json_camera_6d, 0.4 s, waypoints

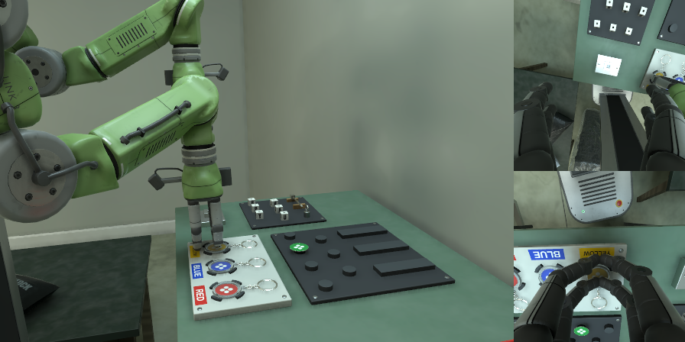R -92 129 726, 5 96 26, -20 -24 95, 0, tips 19 -5 147, 18 7 147, -18 5 145, -18 -6 145. L -144 -87 874, 3 97 25, 37 22 -90, 126, tips 18 74 147, 18 -74 147, -18 -74 147, -18 74 147. Base. Camera 319, -3 -97 -25
{"right": {"position": [-0.092, 0.129, 0.726], "rotation": [-0.978, 0.100, -0.184, -0.204, -0.244, 0.948], "gripper": 0.000, "thumb": [0.019, -0.005, 0.147], "index": [0.018, 0.007, 0.147], "middle": [-0.018, 0.005, 0.145], "ring": [-0.018, -0.006, 0.145]}, "left": {"position": [-0.144, -0.087, 0.874], "rotation": [0.929, -0.122, 0.351, 0.370, 0.218, -0.903], "gripper": 0.126, "thumb": [0.018, 0.074, 0.147], "index": [0.018, -0.074, 0.147], "middle": [-0.018, -0.074, 0.147], "ring": [-0.018, 0.074, 0.147]}, "base": [0.000, 0.000, 0.000]}

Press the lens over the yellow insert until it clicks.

{"right": {"position": [-0.093, 0.137, 0.725], "rotation": [-0.978, 0.081, -0.191, -0.205, -0.236, 0.950], "gripper": 0.000, "thumb": [0.019, -0.011, 0.148], "index": [0.018, 0.012, 0.148], "middle": [-0.018, 0.012, 0.147], "ring": [-0.018, -0.012, 0.147]}, "left": {"position": [-0.143, -0.088, 0.874], "rotation": [0.929, -0.119, 0.351, 0.370, 0.218, -0.903], "gripper": 0.126, "thumb": [0.018, 0.074, 0.147], "index": [0.018, -0.074, 0.147], "middle": [-0.018, -0.074, 0.147], "ring": [-0.018, 0.074, 0.147]}, "base": [0.000, 0.000, 0.000]}
